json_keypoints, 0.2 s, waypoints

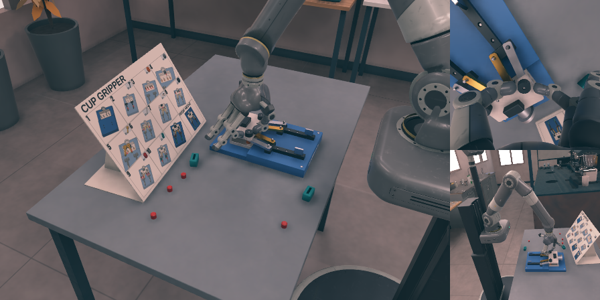R 520 -84 63, 2 2 -100, 63 78 3, 30, tips 0 -28 158, 30 123 159, 0 26 160, -30 118 163. Base. Camera 183 821 750, 33 -72 -61, -91 -42 0
{"arm": {"points": [517.9, -86.7, 182.5, 504.4, -103.5, 61.9, 535.7, -64.7, 63.3], "thumb": [0.0, -27.7, 157.5], "index": [30.3, 122.8, 158.8], "middle": [0.0, 25.5, 160.0], "ring": [-30.3, 118.3, 162.5]}, "base": [0.0, 0.0, 0.000]}

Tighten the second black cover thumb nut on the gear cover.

{"arm": {"points": [517.9, -86.8, 182.6, 507.5, -99.8, 62.0, 532.6, -68.6, 63.2], "thumb": [0.0, -23.3, 157.6], "index": [30.3, 125.5, 156.1], "middle": [0.0, 21.1, 160.0], "ring": [-30.3, 124.3, 156.7]}}
